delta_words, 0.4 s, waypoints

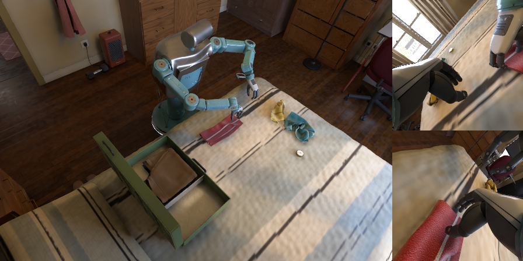R 395 1373 1210, -1 99 -11, 74 8 67, 52, tips 15 13 124, 21 81 125, 4 80 125. L 506 1274 1338, 5 100 -6, -59 8 80, 27, tips 15 -26 124, 21 -68 125, 4 -68 125. Base. Camera 1409, 6 79 61, 100 -7 0

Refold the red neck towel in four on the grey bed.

R right 2 down 8 away 1 tipaway 0 close 1t500500500i500500500m500500500 L away 1 tipaway 0t500500500i500500500m500500500 B500500500
